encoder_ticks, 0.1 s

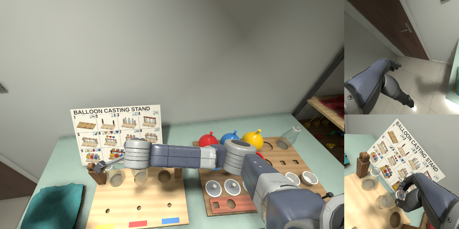R joints 3 55 -79 97 21 -88 66, 432 98 997, 0 0 -100, 95 30 0, 23, tips 15 28 124, 24 66 125, 6 66 125, -10 43 56, -22 42 51. L joints 50 95 64 84 -54 -107 -68, 162 684 1245, 0 -1 -100, -60 -80 0, 96, tips 15 12 123, 21 -106 124, 4 -106 125, -13 -107 122, -28 -104 102. Torso joints 681. Base. Camera 114 -8 1546, 71 -10 -70, -13 -99 0
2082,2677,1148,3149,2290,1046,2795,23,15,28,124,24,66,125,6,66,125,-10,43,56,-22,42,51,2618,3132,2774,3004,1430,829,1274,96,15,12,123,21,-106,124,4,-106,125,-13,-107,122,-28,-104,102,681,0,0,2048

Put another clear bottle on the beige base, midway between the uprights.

2087,2668,1142,3150,2282,1055,2798,8,15,39,121,23,60,124,6,59,123,-10,43,56,-21,41,52,2618,3132,2774,3004,1430,829,1273,96,15,12,123,21,-106,124,4,-106,125,-13,-107,122,-28,-104,102,681,0,0,2048
